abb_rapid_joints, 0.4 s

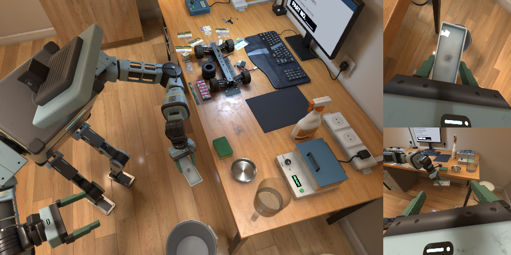R joints 65 39 9 128 -84 80 -25, 473 -216 1021, 43 86 -29, 90 -39 20, 110. L joints 97 44 -72 105 -121 68 29, 583 159 733, 38 -27 -89, -52 -86 4, 60. Torso joints 289. Camera 874 -236 1797, -30 46 -84, 86 50 -3
T_ROB_R: MoveAbsJ [64.8,39.1,9.1,127.6,-84.3,80.5,-25.0], vmax, fine, tool0;
T_ROB_R: g_MoveTo 110.0;
T_ROB_L: MoveAbsJ [96.5,43.5,-71.9,105.4,-120.7,68.1,29.4], vmax, fine, tool0;
T_ROB_L: g_MoveTo 59.7;
Set_torso [289.2];

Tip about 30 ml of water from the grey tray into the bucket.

T_ROB_R: MoveAbsJ [64.9,39.1,9.1,127.6,-84.2,80.5,-24.9], vmax, fine, tool0;
T_ROB_L: MoveAbsJ [92.5,36.7,-75.0,97.6,-128.1,63.7,32.2], vmax, fine, tool0;
T_ROB_L: g_MoveTo 55.4;
